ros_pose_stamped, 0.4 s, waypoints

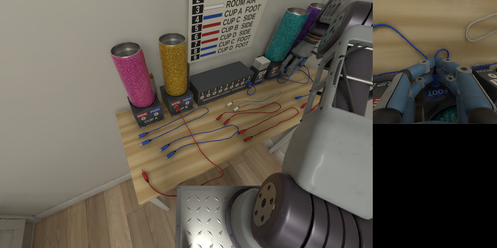R 957 -344 46, -8 15 -99, -43 89 17, 0, tips 18 -4 147, 18 5 147, -18 11 146, -18 -11 145. Base. Head 0 55. Camera 303 190 493, 58 0 -82, 0 -100 0
pose: {position: {x: 0.9573, y: -0.3435, z: 0.0455}, orientation: {x: 0.223, y: -0.971, z: -0.083, w: 0.021}}
gripper: {position: 0.0000}
thumb: {thumb_x: 0.0183, thumb_y: -0.0045, thumb_z: 0.1466}
index: {index_x: 0.0184, index_y: 0.0049, index_z: 0.1467}
middle: {middle_x: -0.0184, middle_y: 0.0114, middle_z: 0.1464}
ring: {ring_x: -0.0184, ring_y: -0.0108, ring_z: 0.1455}
base: {forward: 0.0000, left: 0.0000, turn_left: 0.000}
head: {pan: 0.000, tilt: 0.957}

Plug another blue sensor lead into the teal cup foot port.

pose: {position: {x: 0.9533, y: -0.3455, z: 0.0455}, orientation: {x: 0.226, y: -0.970, z: -0.082, w: 0.017}}
gripper: {position: 0.0005}
thumb: {thumb_x: 0.0185, thumb_y: 0.0205, thumb_z: 0.1307}
index: {index_x: 0.0184, index_y: -0.0312, index_z: 0.1217}
middle: {middle_x: -0.0184, middle_y: -0.0242, middle_z: 0.1242}
ring: {ring_x: -0.0184, ring_y: 0.0225, ring_z: 0.1255}
base: {forward: 0.0005, left: 0.0002, turn_left: 0.002}
